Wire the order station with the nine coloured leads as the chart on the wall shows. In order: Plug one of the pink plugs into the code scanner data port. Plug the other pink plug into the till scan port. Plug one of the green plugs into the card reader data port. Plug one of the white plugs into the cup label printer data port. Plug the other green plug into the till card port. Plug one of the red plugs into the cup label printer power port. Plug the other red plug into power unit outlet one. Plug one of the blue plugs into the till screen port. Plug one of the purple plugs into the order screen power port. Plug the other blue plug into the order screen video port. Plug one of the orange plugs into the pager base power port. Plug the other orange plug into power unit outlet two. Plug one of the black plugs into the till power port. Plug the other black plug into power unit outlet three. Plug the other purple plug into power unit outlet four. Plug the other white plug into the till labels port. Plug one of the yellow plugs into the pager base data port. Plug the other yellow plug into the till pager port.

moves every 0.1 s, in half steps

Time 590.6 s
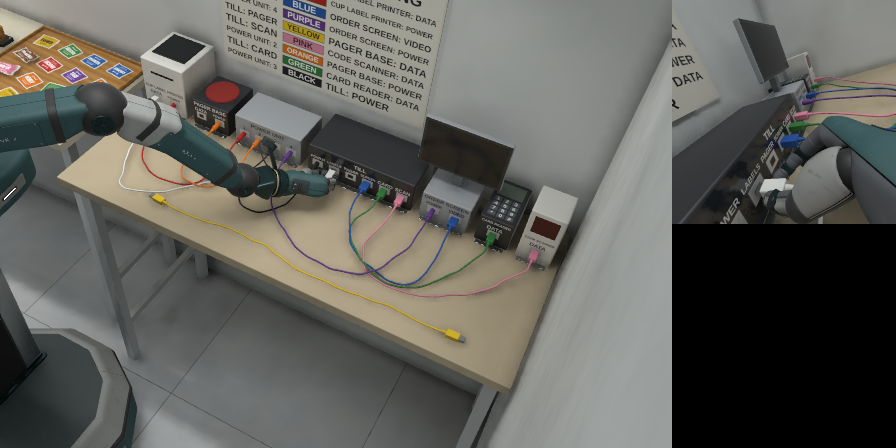C547 R518786552547545576586497449004t514533624i516560626m507545564e408705505

R501500504502502506500t504521492i504478491
R501498504504502511500t505533485i506468483
R501498508t506536483i508464480
R502500512501500504500
R504500516m500500499
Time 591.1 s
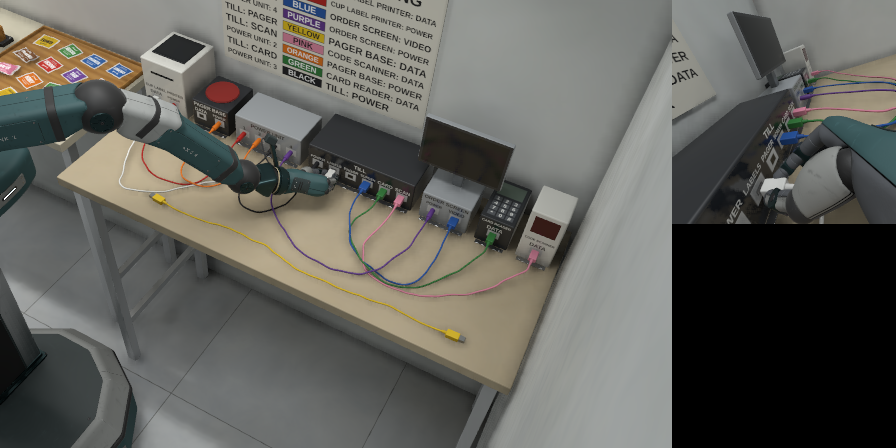C547 R518786552545546577585503448003t514534624i516559625m507545564e408704505

R504500518500498500500
R505500519
R505500519
R503502520
R501502515500498500500
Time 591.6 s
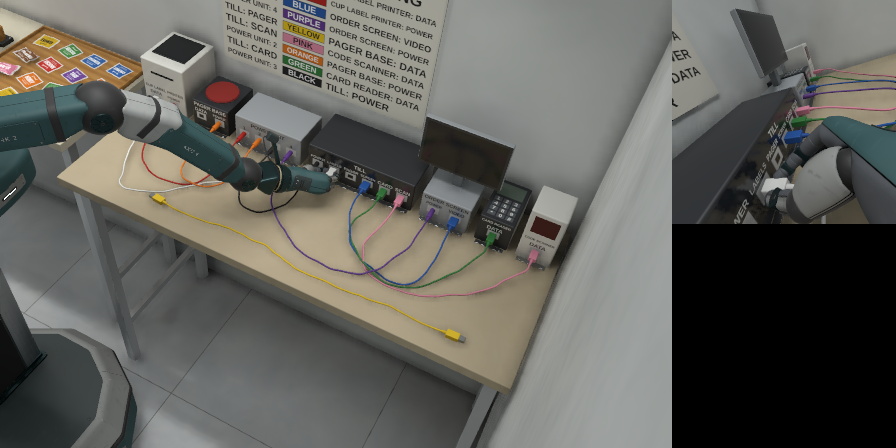C547 R518785554544546577586503448003t513535624i516559626m507545563e407704506

R501502515
hold
R501502502500500500500
hold
hold
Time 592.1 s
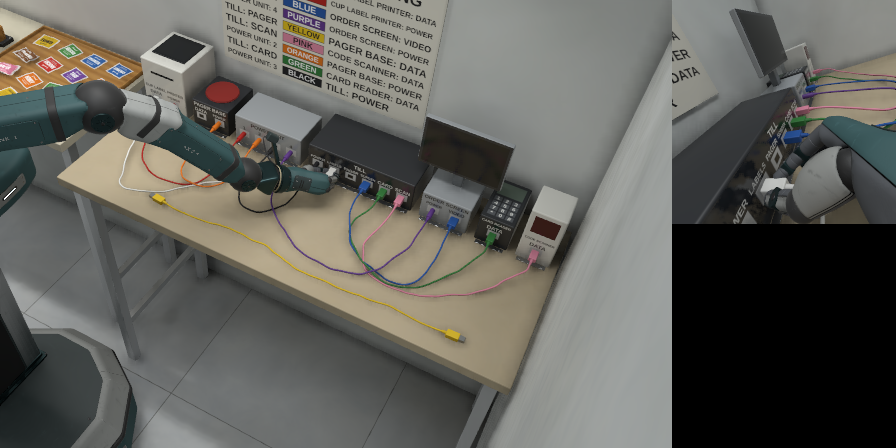C547 R518786554545546577585504448003t514534624i516559625m507545563e407704506

R500500506t508535483
R500500500500500500500
hold
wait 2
Rt507534484i507467482
Rt503517494i503483493
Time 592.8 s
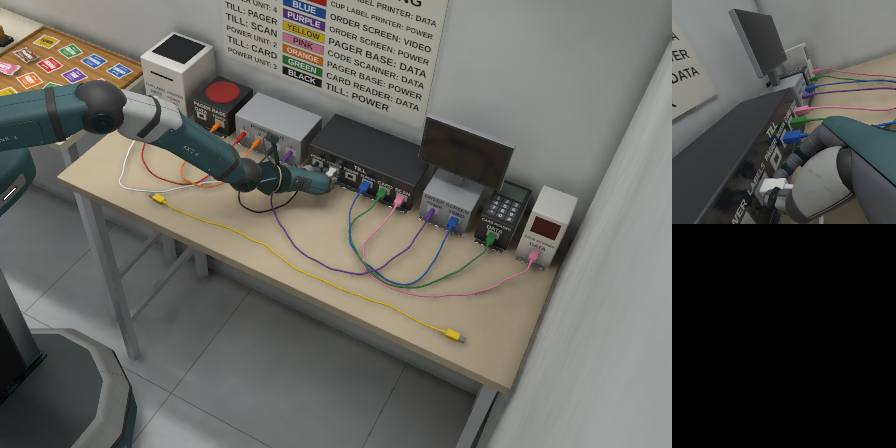C547 R518786553545546577585503448003t515534624i516559625m507545563e407704506

Rt500499500i500501500
Rt500498500i500502500
Rt500496500i499504500
Rt501493500i500507500m500499503
Rt501493500i500508500m500500504
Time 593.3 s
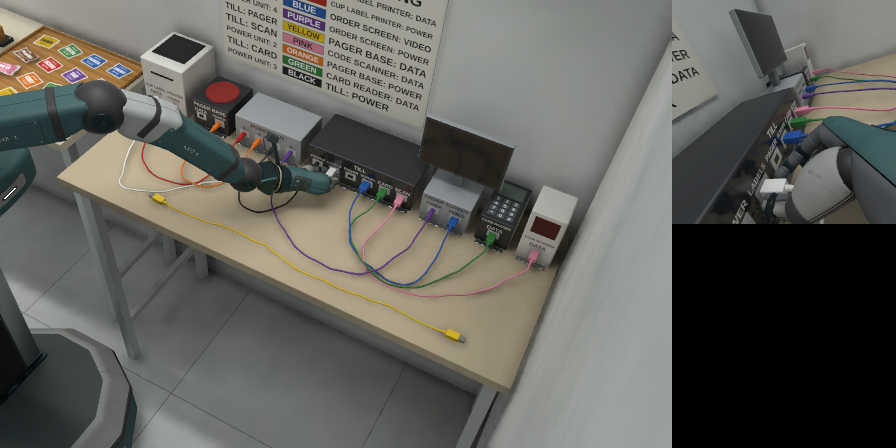C547 R518786554545546577585503448012t515528624i515565626m507544564e408704506

R499500503t501496500i500504500m499499508
Rt500499500
R500500500t500501500m499501504
Rm500500502
Rm500500502
Rm500500502
Rm500500502
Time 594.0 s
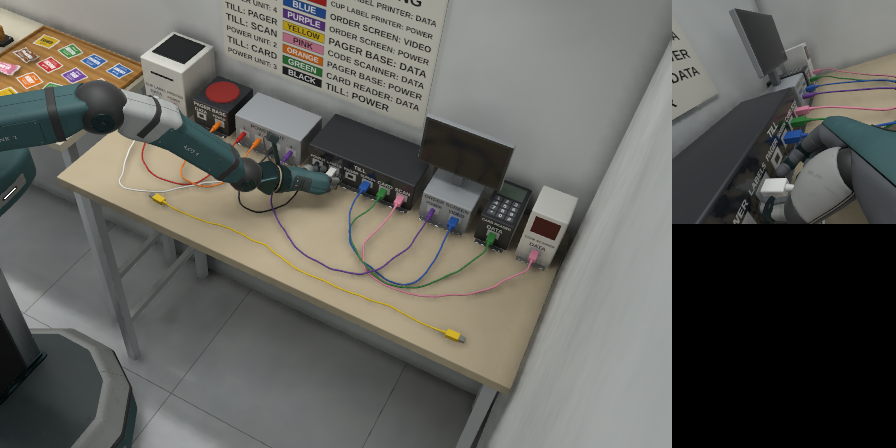C547 R518786554545546577585504448015t515526624i515568626m506544572e407704506

R494492496495498498500m500500502
R490480489488496496500
R486472473476492494500
R484472457461488493500
R487478447452484490500
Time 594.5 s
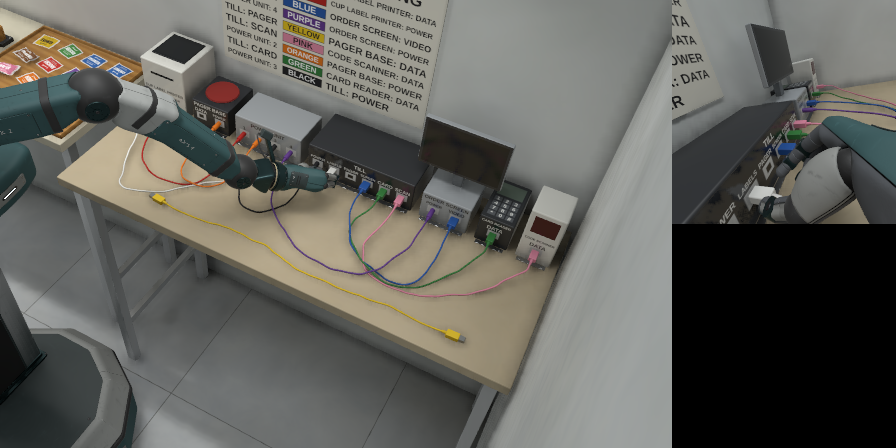C547 R515781548543557570588491454015t515526624i515568626m506544574e407695503

R491486446447482489500
R492490448445482490500
R492492448445480490500
R494492447445480490500
R494494449446478492500
